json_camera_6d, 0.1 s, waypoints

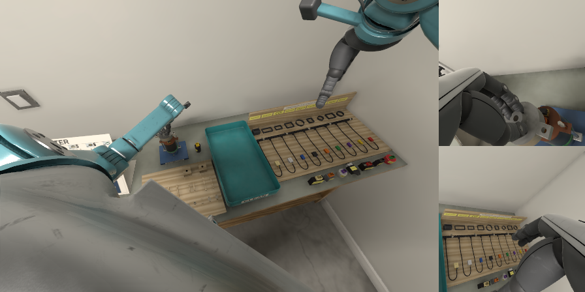R 225 -123 350, 0 61 80, 55 -67 51, 96, tips 15 -12 123, 21 106 124, 4 106 125. L -253 -66 784, 0 60 80, 90 35 -27, 13, tips 15 -33 124, 24 -60 126, 6 -62 125. Base. Camera 781, 0 -61 -79
{"right": {"position": [0.225, -0.123, 0.350], "rotation": [-0.837, -0.435, 0.332, 0.547, -0.665, 0.507], "gripper": 0.096, "thumb": [0.015, -0.012, 0.123], "index": [0.021, 0.106, 0.124], "middle": [0.004, 0.106, 0.125]}, "left": {"position": [-0.253, -0.066, 0.784], "rotation": [0.442, -0.718, 0.538, 0.897, 0.352, -0.268], "gripper": 0.013, "thumb": [0.015, -0.033, 0.124], "index": [0.024, -0.060, 0.126], "middle": [0.006, -0.062, 0.125]}, "base": [0.000, 0.000, 0.000]}

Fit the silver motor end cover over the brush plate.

{"right": {"position": [0.225, -0.123, 0.351], "rotation": [-0.837, -0.435, 0.332, 0.547, -0.665, 0.508], "gripper": 0.096, "thumb": [0.015, -0.012, 0.123], "index": [0.021, 0.106, 0.124], "middle": [0.004, 0.106, 0.125]}, "left": {"position": [-0.254, -0.068, 0.806], "rotation": [0.450, -0.715, 0.535, 0.893, 0.358, -0.272], "gripper": 0.001, "thumb": [0.017, -0.047, 0.120], "index": [0.023, -0.053, 0.123], "middle": [0.006, -0.056, 0.122]}, "base": [0.000, 0.000, 0.000]}
